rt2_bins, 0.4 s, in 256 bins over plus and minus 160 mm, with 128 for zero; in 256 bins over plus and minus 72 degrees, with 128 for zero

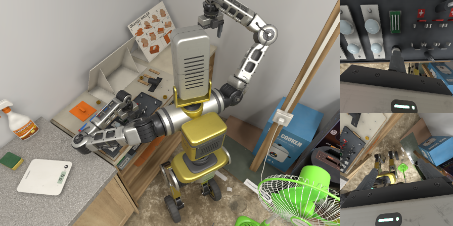R 314 -251 438, 0 0 -100, 0 -100 0, 110. L 300 242 68, 2 0 -100, 27 -96 0, 0. Base. Camera -504 320 1088, 58 -23 -78, -43 -90 -6

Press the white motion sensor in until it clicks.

0 128 128 128 128 128 128 0 128 128 143 128 128 128 254 128 128 128
